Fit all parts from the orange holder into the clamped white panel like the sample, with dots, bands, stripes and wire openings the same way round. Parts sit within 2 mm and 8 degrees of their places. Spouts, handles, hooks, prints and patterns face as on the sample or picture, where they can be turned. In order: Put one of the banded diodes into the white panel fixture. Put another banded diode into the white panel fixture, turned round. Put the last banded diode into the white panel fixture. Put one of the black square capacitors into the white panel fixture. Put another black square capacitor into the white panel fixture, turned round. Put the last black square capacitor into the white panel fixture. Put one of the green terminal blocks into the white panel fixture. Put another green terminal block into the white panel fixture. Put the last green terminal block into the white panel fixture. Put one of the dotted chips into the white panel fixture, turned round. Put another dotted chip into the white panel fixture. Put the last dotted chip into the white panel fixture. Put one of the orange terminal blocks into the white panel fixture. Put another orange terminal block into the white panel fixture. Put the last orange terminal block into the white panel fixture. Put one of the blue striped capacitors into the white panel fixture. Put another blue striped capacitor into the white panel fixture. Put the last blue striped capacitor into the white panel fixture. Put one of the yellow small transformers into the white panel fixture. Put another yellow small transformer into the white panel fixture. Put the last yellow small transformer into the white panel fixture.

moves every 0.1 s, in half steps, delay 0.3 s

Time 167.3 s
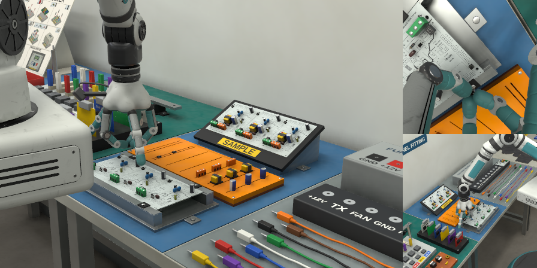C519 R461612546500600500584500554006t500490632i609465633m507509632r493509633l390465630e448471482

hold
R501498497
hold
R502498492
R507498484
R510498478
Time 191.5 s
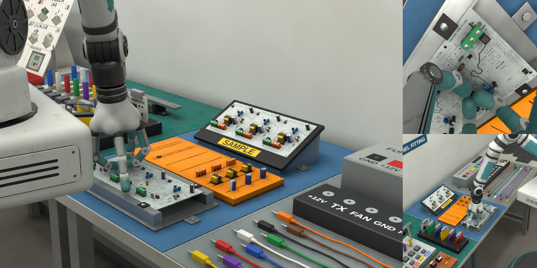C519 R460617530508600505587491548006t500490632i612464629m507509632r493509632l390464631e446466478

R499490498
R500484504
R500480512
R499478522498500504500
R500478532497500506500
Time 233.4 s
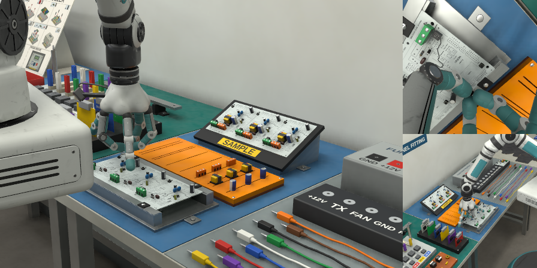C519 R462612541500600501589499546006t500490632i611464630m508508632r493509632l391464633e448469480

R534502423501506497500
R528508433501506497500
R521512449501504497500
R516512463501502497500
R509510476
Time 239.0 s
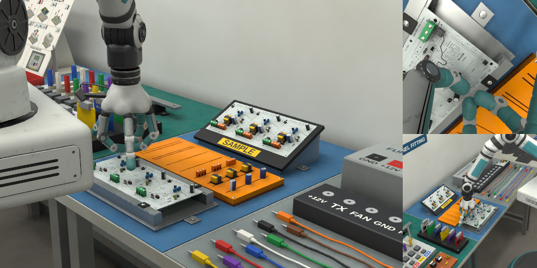C519 R463612539500600500590500544014t500485633i612463630m509511633r491512633l388463630e449468479

R529498430499510498500
R521504449499508498500
R515506466
R507504480500502500500
hold
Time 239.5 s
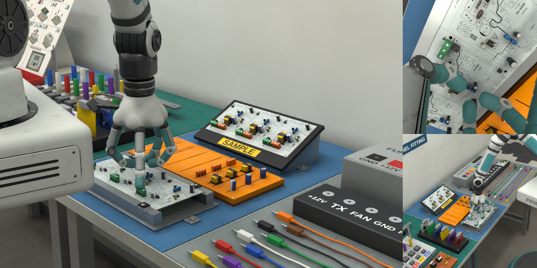C519 R473612519501600501594499535023t500480632i613463629m511516632r488516633l389464631e455461470

hold
hold
hold
R499502498501494497500t500503500m498497500r502497500
R500504500502488496500t500505500m497496500r503496500
R500508500501484497500r503496500
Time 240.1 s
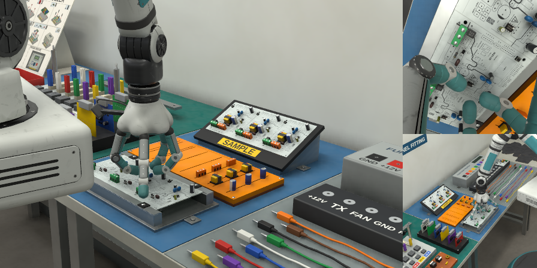C519 R475613514501600501594498533023t500480632i613463629m511516632r488516633l389464631e456460469

R500508500499484498500t500505500m497496500r503496500
R500508500500490500500t500505500m497496500r503496500
R501506497t500505500m497496500r503496500
R501504497t500505500m497496500r503496500
R499502498t500505500m497496500r504496500
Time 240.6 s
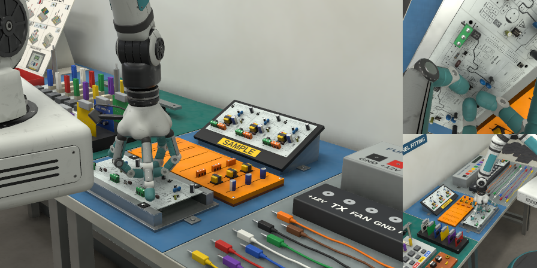C519 R475615515503600501590497543014t500485632i613463629m509512633r491512633l389464631e456462470

R499502498t500505500m497495500r504495500
R499502498t500504500m496495501r505495501
Rt500502498i499500501m497497497r503498497l499499499
Rt500504497i494502505m495496496r505496496l503501503
Rt500504497m496497495r504497496l504501503
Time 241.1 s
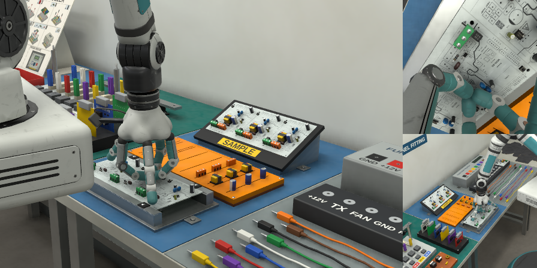C519 R475617515503600501590497544000t500493633i613463629m507507634r494506634l389464631e457463472

Ri494502505m496498497l504501504
Ri494502504
R500500496t500503498i495502504l504501503
Ri496501503l503501502
hold
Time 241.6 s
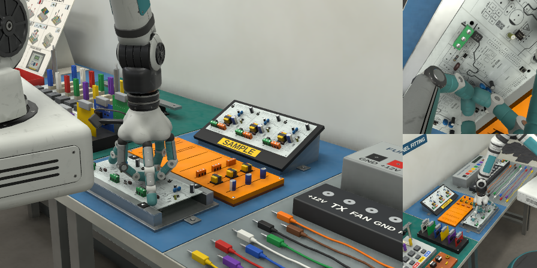C519 R475617515503600501590497544000t500494633i607465634m506506634r494505634l393465634e457463472

Rt500509493m492493492r508493493l502501501
Rt500514487i497501502m489488487r511488487l504502503
Rt500517483i494502504m487486483r513485483l506502504
Ri494502504r513486484l506502504
Ri493502504l507502504
R498500497t500516484i493502504
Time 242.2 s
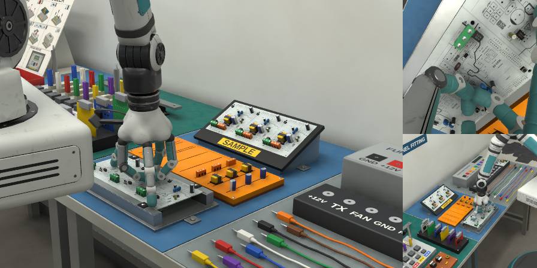C519 R475617515503600501590497544000t500495633i602467638m506505634r494505634l397467637e457463472

Rl507502504
R496500498i493502504
hold
R498500497
Rt500515485i493502504m488488486r513488486l507501504
Rt500511489m491492489r510492490
Rt500507493m493495493r508495494
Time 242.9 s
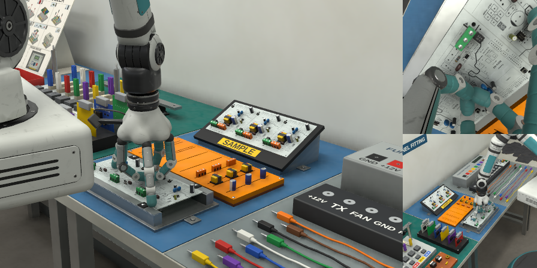C519 R475617515503600502590497544000t500495632i597469641m506504633r494504633l400469639e457463472

R499498498t500503496i493502504m495498496r505499497
R499494498t500500499m497500498r504501499l507501504
Ri495501502m497500498l507501504
Rt500500499i501499499r503500498l502500501
Ri505498497l498498499
Ri506498496l496498497
R501498497i504498497r503500498l496498497
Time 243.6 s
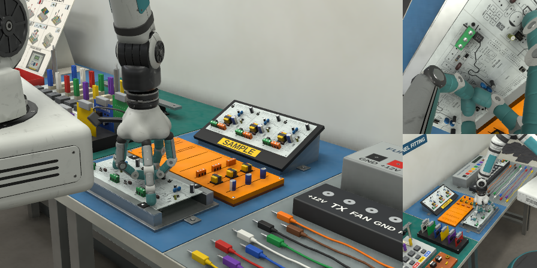C519 R475616515503600501590497544000t500494632i593470643m507506634r494505634l405470642e456462471

R501494497t500497500i507498496m499502499r501503499l496498497
R501488497t500490500i511496492m503508499r497509499l490496493
R500486496501508502500t500486501i513496491m506511500r494513500l487496490
R500486496499514503500t500488501i510497492m505510500r494511500l488496491
R501488497499516503500
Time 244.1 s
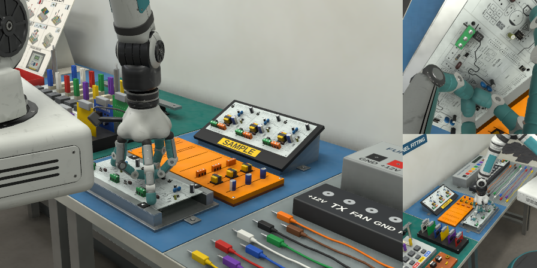C519 R475615515503600501590497544004t500490632i603467637m507508633r493508633l399467638e456462470

R499492498500514500500t500498500r498502500
R499494498500508500500m501500500
Rr500499500
Rt500501500m500499500r501499500
hold
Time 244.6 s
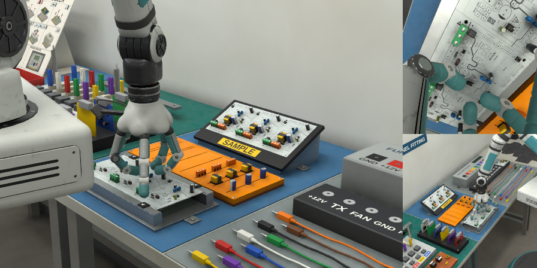C519 R475613514502600501594498533027t500479633i612464630m512518633r487518633l387463629e456460469

hold
R501500497500490500500r500499500
R501498497500476500500r500499500
R499498498500462500500
R499498498500452500500
R501498497500442500500
R501496497500432500500
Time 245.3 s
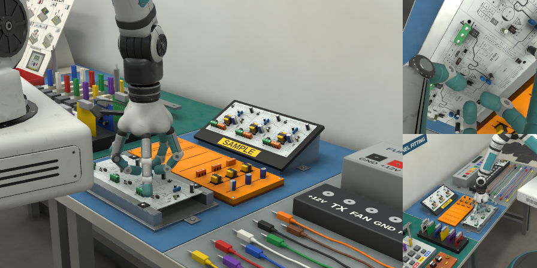C519 R475613514501600501591498541025t500480633i612464630m512517633r488517633l387463629e456460469

R501496497500426500500
R502498499500426500500
R502498499500426500500
R501498497500426500500
R501498497500426500500
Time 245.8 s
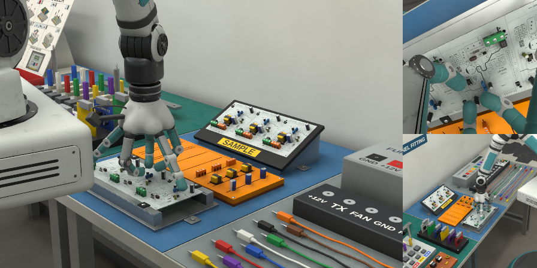C519 R475613514501600501554499584025t500480633i612464630m512517633r488516633l387463629e456460469

R501498497500424500500
R502498499500424500500
R502498499500426500500
R499498498499426498500
R499498498499426498500
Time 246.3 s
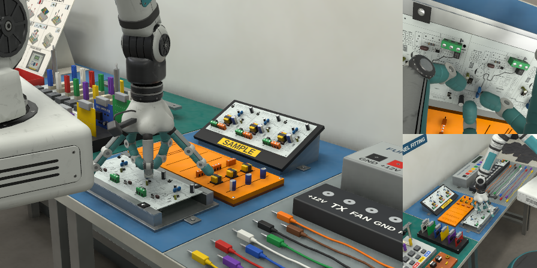C519 R475613515500600501485499599025t500480633i612464630m512517633r488516633l387463629e457460469

R500498500500426500500
R502498499500428500500
R501498497500436500500
R501498497500446500500
R501498497500460500500
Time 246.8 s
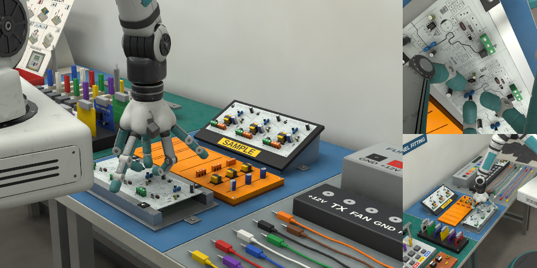C519 R476613515500600500424500565025t500480633i612464630m512517633r488516633l387463629e457461469

R499498498500472500500
R499498498502484499500
hold
R500498496500500500500
hold
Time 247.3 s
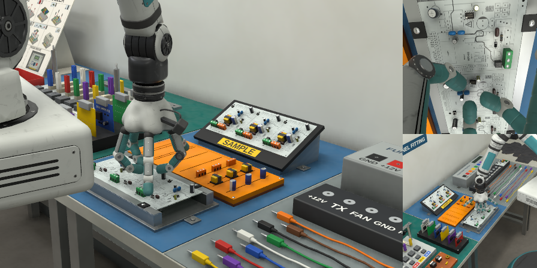C519 R476613515500600500403500524025t500480633i612464630m512517633r488516633l387463629e457461469

hold
R499498498
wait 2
R494502494500494500500t500502500m499498500r501498500
R490506490500490500500t500505500m497496500r503496500
R492508493500490500500t500505500m497496500r503496500
R496508500500490500500t500505500m497496500r503496500
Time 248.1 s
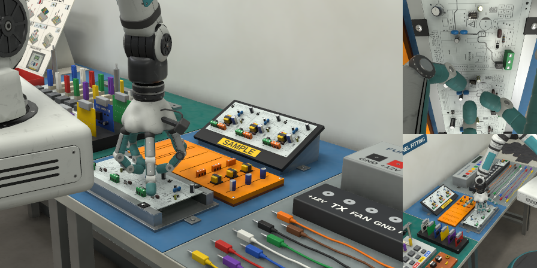C519 R476613515500600500402500522025t500480633i612464630m512517633r488516633l387463629e457461469

R498508501t500505500m497495500r503496500
R498508501t500505500m497496500r503496500
R500506500t500505500m497495500r503496500
R499504498t500505500m496495500r504496500
R500504496t500505500m496495500r504495500
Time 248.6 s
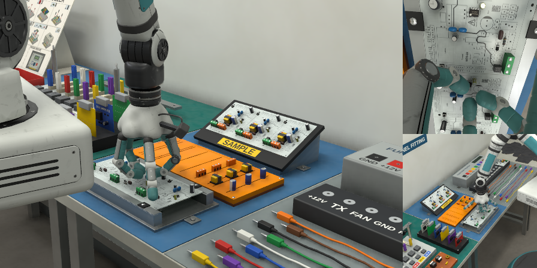C519 R474615514500600500401500514013t500486633i612464630m509512633r491512633l387463629e457462471

R500504496t500505500m495494501r505495501
Rt500502498m496497497r503497497l501500501
R499498498t500508494i497501502m493493492r506493492l503501503
Rt500513487i495502505m489489485r510489485l505502505
Rt500517484i494502505m487486483r512486483l507502506
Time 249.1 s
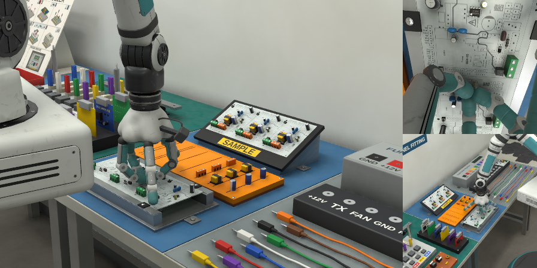C519 R474617514500600500401500514000t500494633i612464630m506506636r494506636l387463629e457463472

Ri494502505m488486484r512487485l507503506
R501498497i494502505l507502506
R502500496i494502505l506502505
Ri494502504l506502504
Ri494502504l504501502
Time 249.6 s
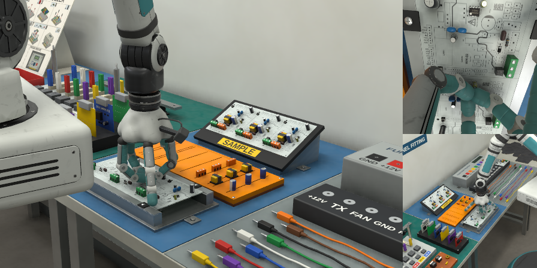C519 R474617514500600500401500514000t500495632i607466635m505505633r494504632l393465635e457463472

Rt500512488i494502504m490490488r510491489l505501503
Rt500508492i493502504m493493492r507494492l507502504
Rt500504495m495496495r505497495
Rt500499499i493502504m497500498r503501498l507502504
R502502499i495502503m498500499r502501499l502501501
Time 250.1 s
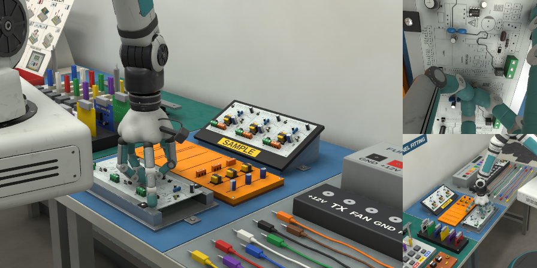C519 R474617514500600500401500514000t500495632i600468640m505505633r494504633l401468640e458463472

Rt500499500i497501501l498500498
Ri499500500l495499497
Ri500500499l493498496
Rt500501500i502499499l494498496
Rm498499498l495498497
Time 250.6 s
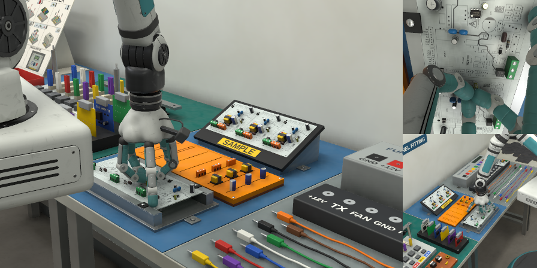C519 R475617514500600499401500514000t500493631i598468640m506506633r494506632l408470644e458464472

R501498497i502499499m499499498r501499499
R501494497
Rr501499499l499500499
R498496497t500501500
hold
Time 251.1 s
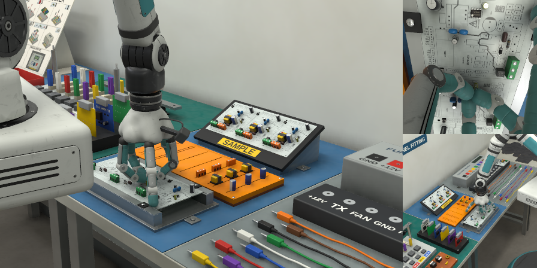C519 R475617514500600500401500514000t500494631i601467639m506507633r494506632l399467639e458463472

hold
R501492497i501500499
R501484497t500498500i504499498m500502499r500502499l497499498
R504484500t500491501i508498494m504507500r496508500l492497494
R508486502t500487501i510497492m507511500r493511500l490497492
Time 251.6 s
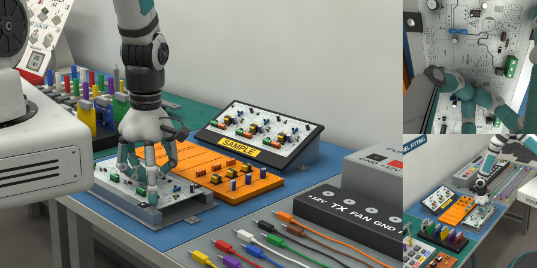C519 R475617514500600500401500514000t500494632i601467639m507507633r493506632l399467638e457463471

R505490501t500488501i505498495r494510501l491497492
R502492499i506498494m504506500
Rr499502500
Rm500501500
Rm499500500
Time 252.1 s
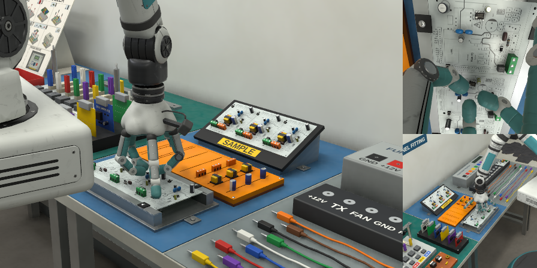C519 R476614515500600500401500514021t500483633i608465634m512515632r488515632l390464632e457461470

hold
Rm499499500r501499500
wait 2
R495504491t500502500m498498500r502498500
R492508486t500502498m499499499r501499499l500500501
R495510487t500506496i502499498m497496497r503496497l502500502
R499510494t500501500i505498495m501500500r500500501l500500501
R501510497t500503499i504499497m498497499r502497499l503501502
